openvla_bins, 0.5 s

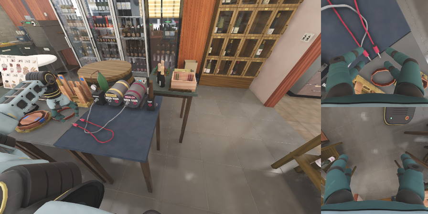R 491 127 156, 0 77 64, -89 -29 35, 112, tips 19 -66 131, 19 66 131, -19 66 131, -19 -66 131. L -515 49 607, 0 77 64, -78 41 -48, 46, tips 19 31 131, 19 -31 131, -19 -32 131, -19 31 131. Base. Head 27 40. Camera 530, 0 -77 -64

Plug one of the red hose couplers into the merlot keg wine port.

128 128 128 128 128 128 255 128 128 128 128 128 128 128 128 128 128 128 128 130 141 138 128 77 85 106 128 128 128 128 128 128 128 128 128 128 128 128 128 128 128 128 128
